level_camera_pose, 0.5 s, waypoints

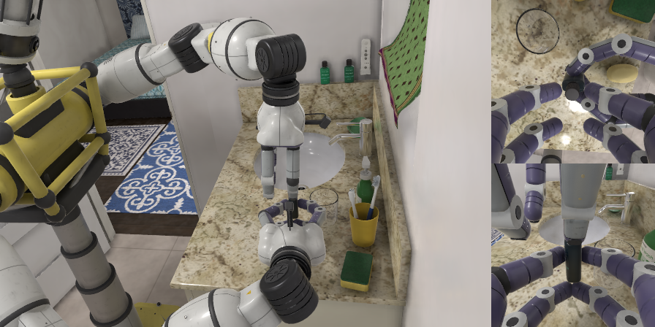R 32 683 811, 11 27 96, 99 1 -11, 16, tips 30 -20 234, 29 22 234, -29 7 234, -29 -11 234. L 9 595 831, -9 100 -1, -11 -2 -99, 32, tips 30 28 235, 29 -29 235, -29 -28 234, -29 29 234. Camera 1657, -8 53 85, 99 14 0
R508671453511527596599501489016t500500500i500500500m500500500r500500500 L502649458491600499489498401032t500500500i500500500m500500500r500500500

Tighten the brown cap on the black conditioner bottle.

R508671453511527596599501489001t500526488i500460480m500462478r500538479 L502649458492600499488498401013t500490500i500510500m500509500r500493500
